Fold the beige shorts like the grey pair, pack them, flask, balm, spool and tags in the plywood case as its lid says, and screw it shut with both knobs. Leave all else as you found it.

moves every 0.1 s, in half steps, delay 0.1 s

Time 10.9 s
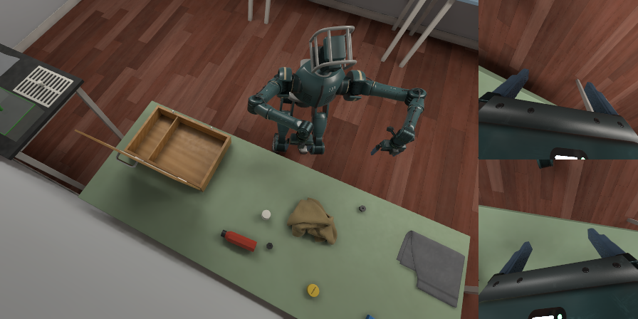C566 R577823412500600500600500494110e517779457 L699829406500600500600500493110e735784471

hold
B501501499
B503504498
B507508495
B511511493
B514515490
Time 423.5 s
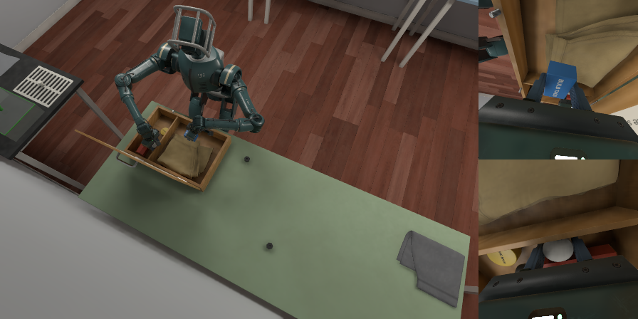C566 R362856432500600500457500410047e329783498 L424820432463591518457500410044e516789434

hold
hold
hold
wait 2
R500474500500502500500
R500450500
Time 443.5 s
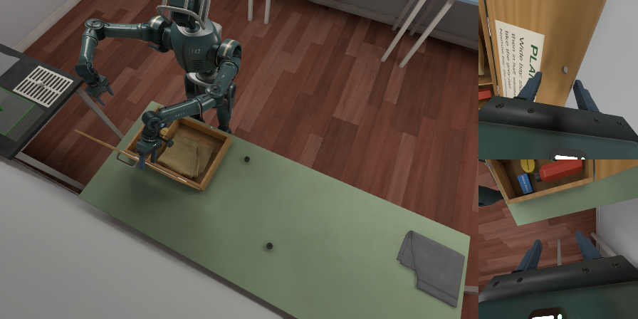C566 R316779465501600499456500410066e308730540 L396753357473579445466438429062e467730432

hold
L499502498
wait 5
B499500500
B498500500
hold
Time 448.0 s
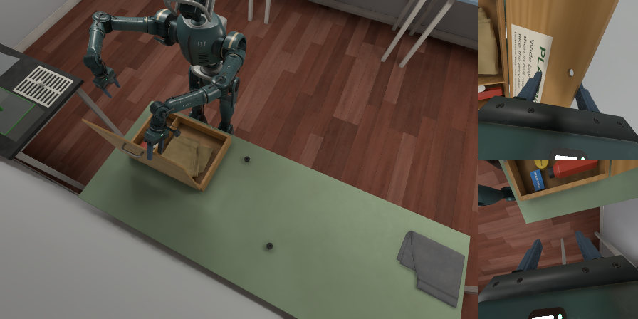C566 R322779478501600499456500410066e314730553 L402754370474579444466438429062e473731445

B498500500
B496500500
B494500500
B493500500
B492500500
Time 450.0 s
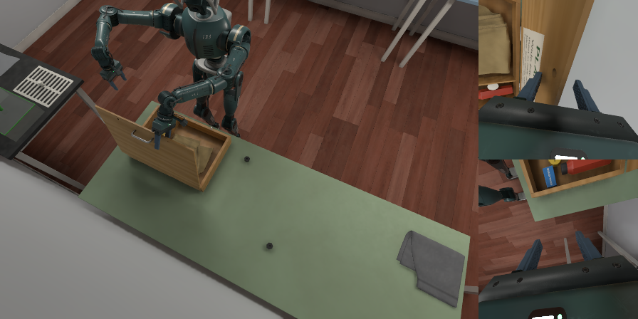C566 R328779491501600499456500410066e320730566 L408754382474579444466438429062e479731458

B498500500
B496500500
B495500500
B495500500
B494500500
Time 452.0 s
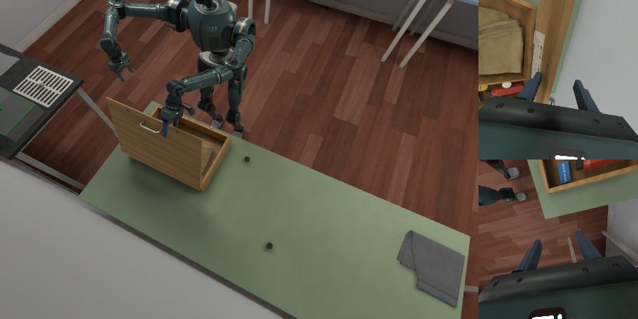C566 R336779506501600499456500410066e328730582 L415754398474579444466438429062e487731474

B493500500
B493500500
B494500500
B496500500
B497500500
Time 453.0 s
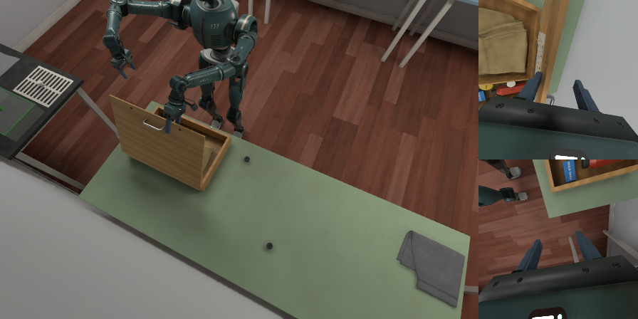C566 R338779510501600499456500410066e330730585 L417754402474579444466438429062e489731477

L507508517498500501496
L515514527496500501500
L519520534496500501497
L521524540497500503500
L521524542497500503497
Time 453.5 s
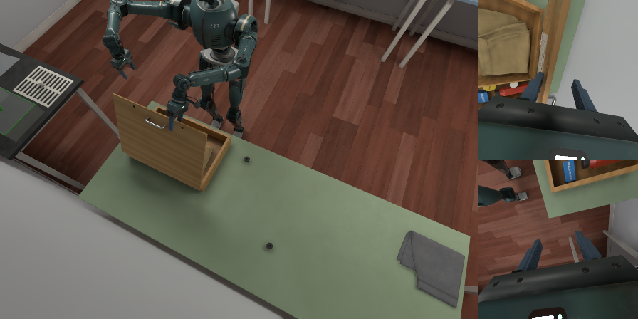C566 R338779510501600499456500410066e330730585 L421758409473577443466437430056e501733475

L521526542494500502500
L522526543494500502497
L522526543495500504500
L521528542495500504497e542508501
L521530540494498502500
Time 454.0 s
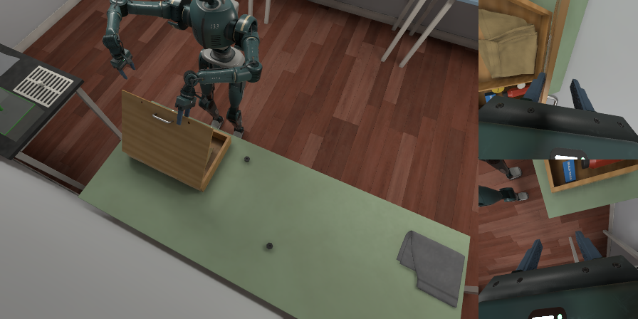C566 R338779510501600499456500410066e330730585 L426766421470574439468432434048e515737474

L520530538492498502497
L518532538491500505500
L518534536491500505497
L517534534491500505500
L517536534491500505497
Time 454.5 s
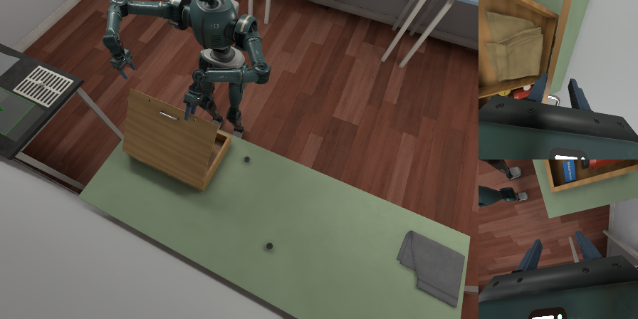C566 R338779510501600499456500410066e330730585 L432775432468568434470427439042e524742475

L516536533489500505500
L516538533489500505497
L516540531491500505500
L515540529490500503497
L513542529489498504500e509522503
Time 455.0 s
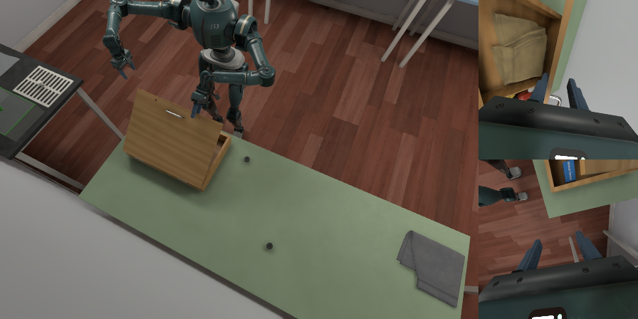C566 R338779510501600499456500410066e330730585 L436787442465559428474419447034e530749476

L513544529489498505497
L512544526489500505500
L512546524489500505497
L512546524489500505500
L511546522489500505497
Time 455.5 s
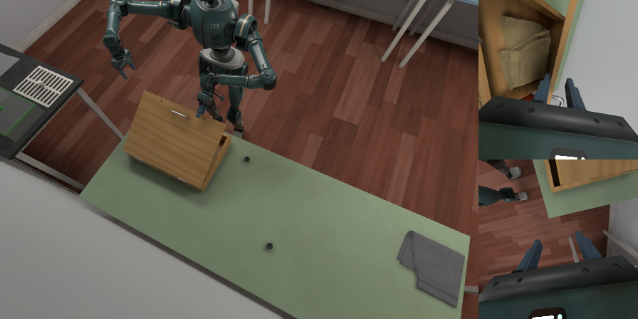C566 R338779510501600499456500410066e330730585 L440799448463550422478414455029e533758478

L510548520489500505500
L510548520489500505497
L510548518489500505500e497530505
L507548517489500504497
L507548517489500504500
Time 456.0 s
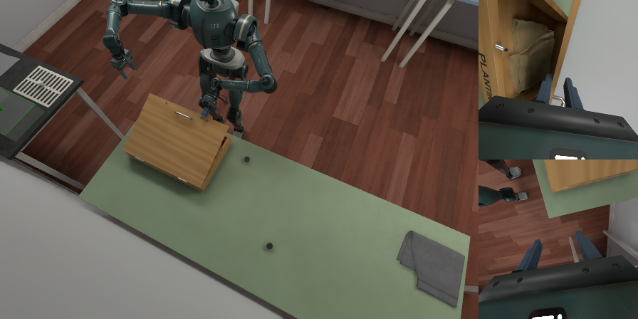C566 R338779510501600499456500410066e330730585 L442812454460540418483408464021e532768480

L507550515491500505500
L507548515491500505500
L506542513491500505500
L503532510493500504500
L502520506494500502500
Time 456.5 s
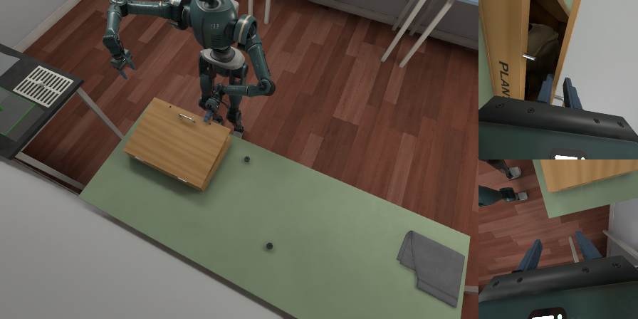C566 R338779510501600499456500410066e330730585 L444825458459531414487405472021e531777483

L501510504
hold
hold
hold
L501500504499500503500
L504506505
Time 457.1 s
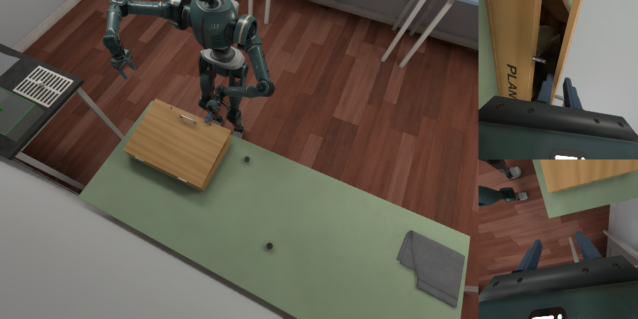C566 R338779510501600499456500410066e330730585 L444828458458529414487404474021e531779483

L504510507498500501500
L504508505496498501500
L504508505
L504508505499500503500
L502508506497500503500
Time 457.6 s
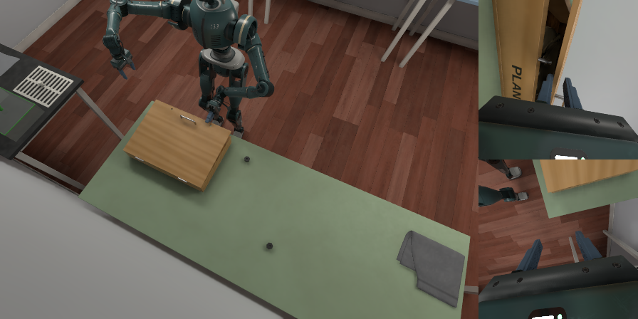C566 R338779510501600499456500410066e330730585 L445830460459527413489404476021e530781484

L502510506e494504500
L501510504498500501500
L501508504496500501500
L501510504
L501510504
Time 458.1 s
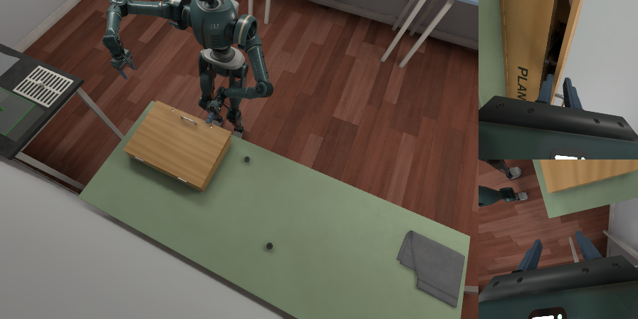C566 R338779510501600499456500410066e330730585 L446834461458524412490403478021e529783485

L501510502499500503500
L501510502
L501510502498500501500
L500510500
L500510500
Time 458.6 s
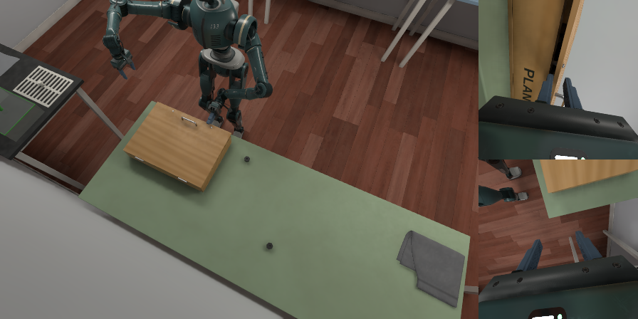C566 R338779510501600499456500410066e330730585 L446837461458523412491403479021e528785486

L500510500
L500510500
L500510500
hold
hold
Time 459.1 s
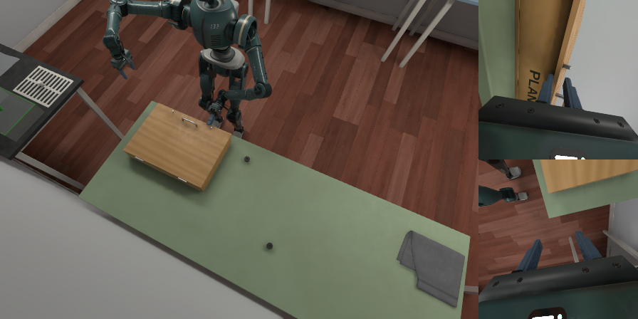C566 R338779510501600499456500410066e330730585 L446839461458522412491403480021e527787486

hold
hold
hold
L501502502
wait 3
L507500517
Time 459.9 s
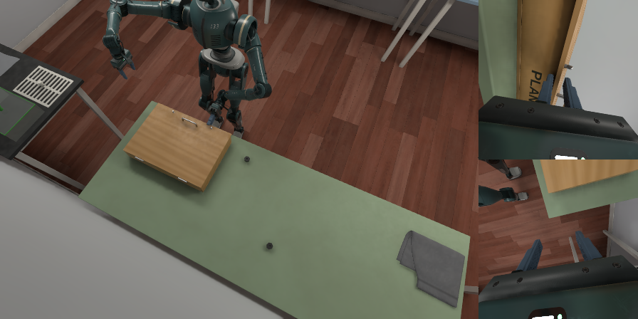C566 R338779510501600499456500410066e330730585 L446840461458523412491403479021e527787486

L516500533500500500503
L525498538501500497500e513498502
R504500501 L530496535507502496504
R518504498 L532490523515500493500
R534508496 L535482512522500489504
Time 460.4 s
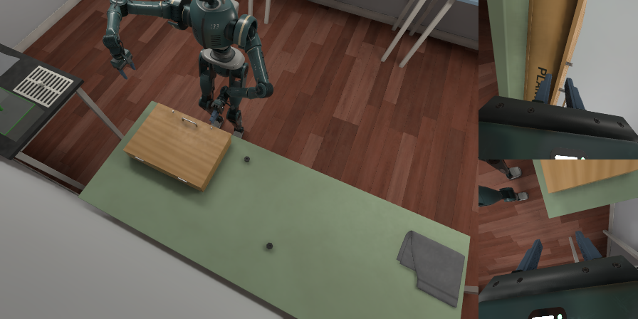C566 R339779510501600499456500410066e330730585 L452839470458527413488404475027e533785487

R550514493 L536472508526500488500
R565518492500500500497 L537464505527500487504
R575520491 L537458503527500487500
R579522490 L539456503527500487504
R579522490 L541460504526500488500
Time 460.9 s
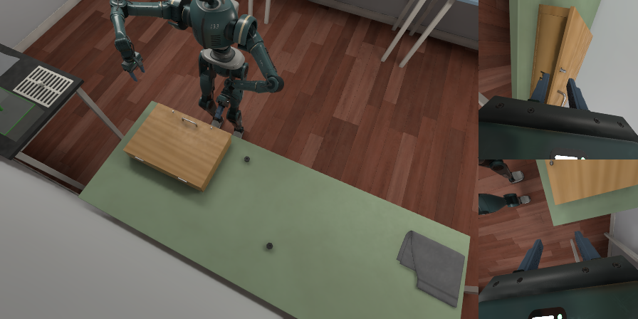C566 R355783508500600499456500410063e331730579 L462830472463553423478415453039e548770488

R575520491e514490464 L542466501526500488500e549438516
R571518492 L544470501526496490500
R568518491 L548474500527490492505
R567518492 L550476499527488492500
R567518492500498500500 L549476497527490492500
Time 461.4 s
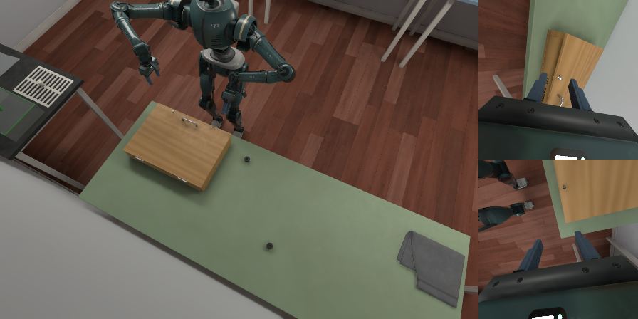C566 R375789506500600500456500410063e336728569 L474821472472573438473432432044e561756495

R568518491 L552476498527490494500
R571518492 L554478498527488494505
R570518491 L553478496527488492500
R568518491e535494451 L555478495527488492503
R570520491 L557478495527488494500
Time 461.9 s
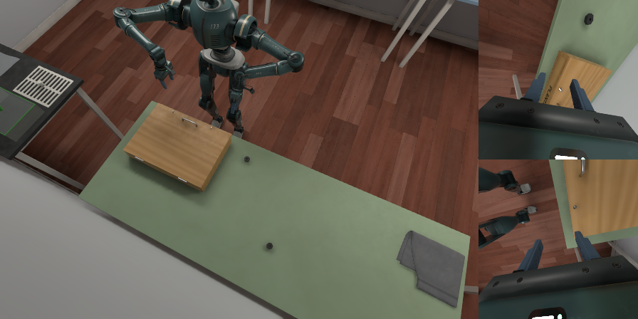C566 R395794503500600500457500410063e343728555 L489814471483588456477453415052e571750506

R573520492 L559480494527488494500
R573520492 L559480494527490492500
R572518490500498500497 L558480492527490492505
R574520489 L558480492527488494500
R575520491 L560482492527488494500
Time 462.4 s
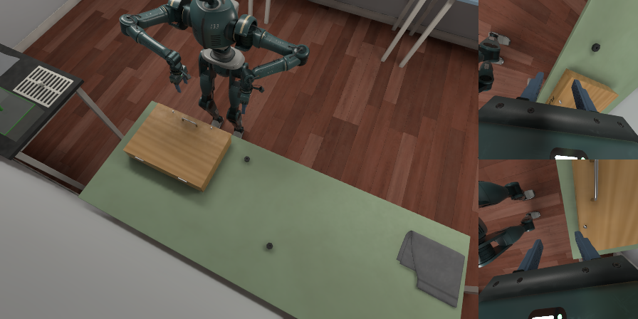C566 R415799501500600500458500409060e356729542 L505808469493597478484477404057e576748514

R571518492 L560484490525490494500
R565518492 L555486489523490493503
R550514493 L543490491517492495500
R534508496 L529494493511496496500
R516504499
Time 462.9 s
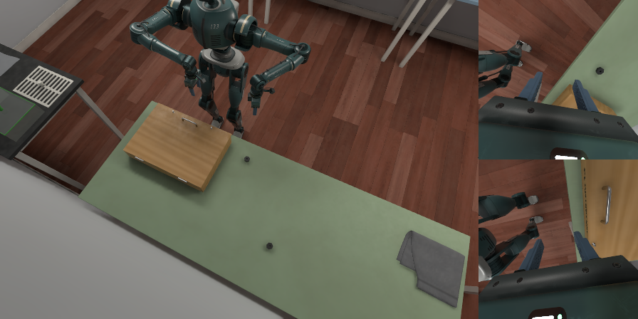C566 R432804499500600500458500409060e367732533 L519805466499600499492498400060e577748515

R504502499 L504500499
hold
R500500500 L500500500
hold
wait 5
B500502499
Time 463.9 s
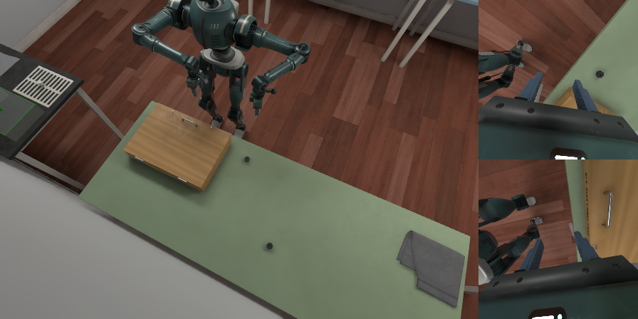C566 R433804499500600500458500409060e368732533 L520804466500600500492500400060e577748515

B500505497
L500500500 B500508496
B501511494
B501514493
B501516492
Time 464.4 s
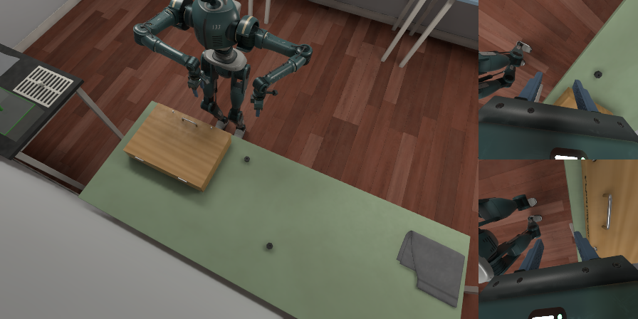C566 R436804497500600500456500410060e371732532 L522804463500600500491500400060e580748511

B501518491
B501520489
B501523488
B501525487
B501527486
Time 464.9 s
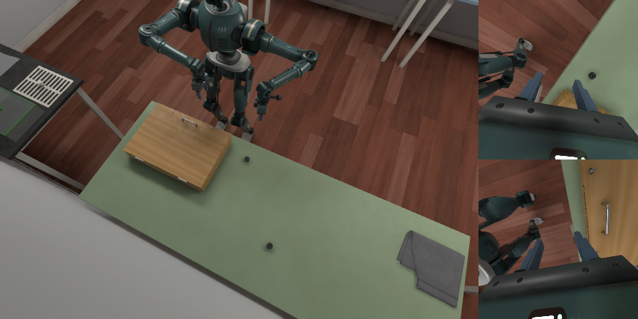C566 R442804492500600500452500412060e379732530 L527804455500600500486500401060e587748500

B502529485
B502531484
B502532483
B502533482
B502535481
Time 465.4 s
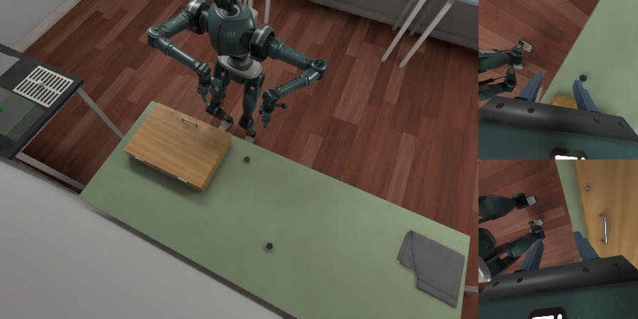C566 R451804485500600500447500415060e391732527 L533804442500600500480500402060e596748484

B502536481
B502537481
B502538480
B503539479
B503539479
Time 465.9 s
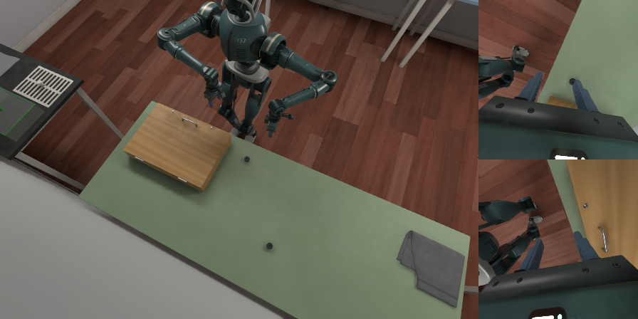C566 R462804476500600500441500420060e404732522 L540804427500600500473500404060e606748464

B502539480
B502539480
B503539479
B503539479
B502539480
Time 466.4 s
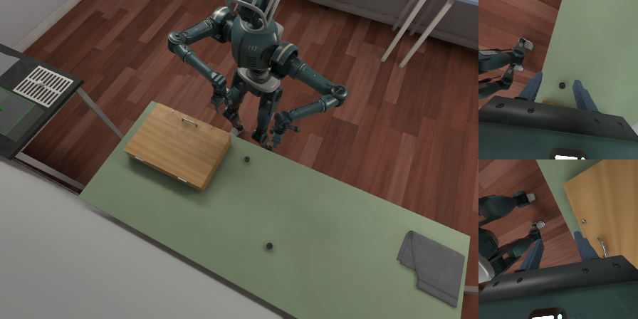C566 R472804465500600500434500425060e418732516 L546804410500600500465500406060e614748442

B502538480
B502537480
B502536481
B502534482
B502533483
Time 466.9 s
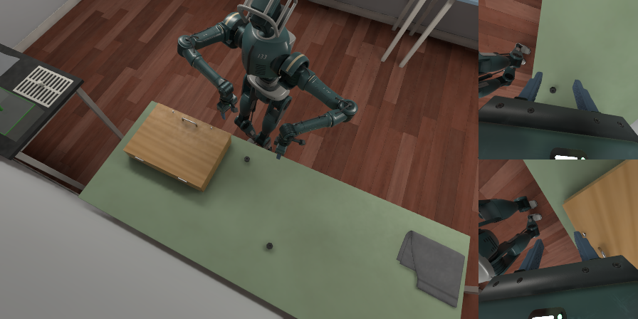C566 R480804455500600500429500430060e431732510 L550804394500600500458500409060e621748421

B502532483
B502530484
B502528485
B501527486
B501525487
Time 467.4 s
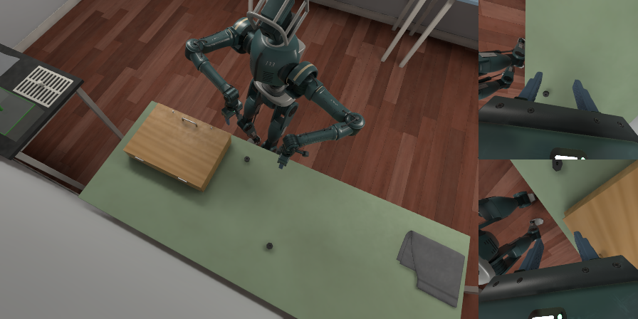C566 R487804446500600500425500434060e441732504 L553804381500600500453500412060e625748403

B501522489
B501519490
B501517491
B501515492
B501513493
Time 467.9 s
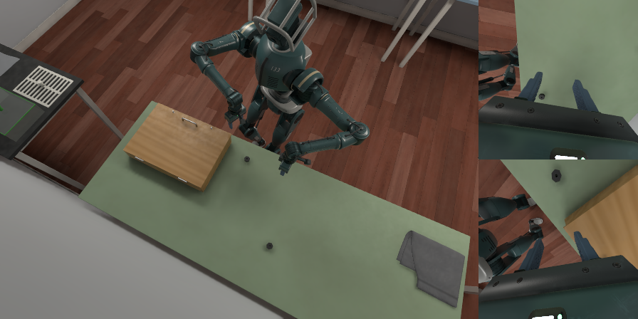C566 R491804440500600500422500437060e447732499 L554804372500600500449500414060e627748392

B501510495
B500507496
B500504497
hold
B500501500
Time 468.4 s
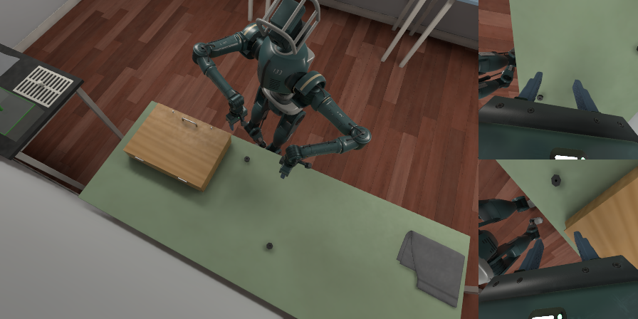C566 R492804438500600500422500438060e448732498 L554804370500600500448500414060e627748388

hold
B500502499
B500504498
B500505498
B500505498
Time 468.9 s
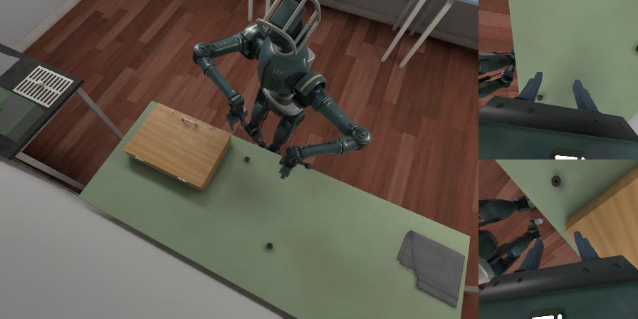C566 R492804437500600500421500438060e449732497 L555804369500600500448500415060e628748387

B501505497
B501506496
B500507496
B500508496
B500509496
